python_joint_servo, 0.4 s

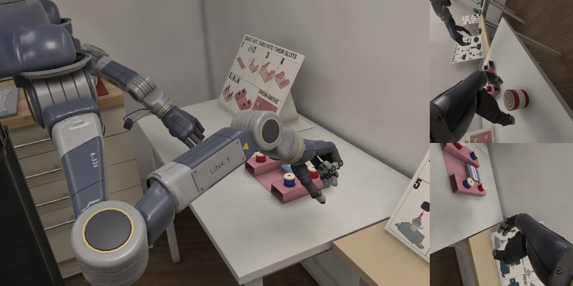R joints 83 66 -88 104 55 -50 -22, 523 -359 912, 33 -33 -88, 80 59 8, 39, tips 15 20 124, 23 74 126, 6 74 125, -10 41 65, -21 39 60. L joints 64 66 -119 122 30 -39 -9, 396 89 836, 49 9 -87, -18 98 0, 83, tips 15 3 125, 24 -96 126, 6 -96 126, -10 -40 66, -21 -39 59. Torso joints 551. Base. Camera 99 -917 1391, 30 84 -46, 92 -38 -10
right.servo_j([1.443, 1.146, -1.535, 1.814, 0.953, -0.869, -0.380])
right.gripper.move(0.039)
right.move_thumb(0.015, 0.020, 0.124)
right.move_index(0.023, 0.074, 0.126)
right.move_middle(0.006, 0.074, 0.125)
right.move_ring(-0.010, 0.041, 0.065)
right.move_little(-0.021, 0.039, 0.060)
left.servo_j([1.112, 1.157, -2.076, 2.136, 0.515, -0.687, -0.153])
left.gripper.move(0.083)
left.move_thumb(0.015, 0.003, 0.125)
left.move_index(0.024, -0.096, 0.126)
left.move_middle(0.006, -0.096, 0.126)
left.move_ring(-0.010, -0.040, 0.066)
left.move_little(-0.021, -0.039, 0.059)
torso.move(0.551)
base.move(0.000, 0.000, 0.000)

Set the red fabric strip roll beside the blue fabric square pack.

right.move_little(-0.021, 0.039, 0.059)
left.servo_j([1.129, 1.105, -2.137, 2.052, 0.462, -0.616, -0.176])
left.gripper.move(0.077)
left.move_thumb(0.015, -0.003, 0.125)
left.move_index(0.024, -0.093, 0.126)
left.move_middle(0.006, -0.092, 0.125)
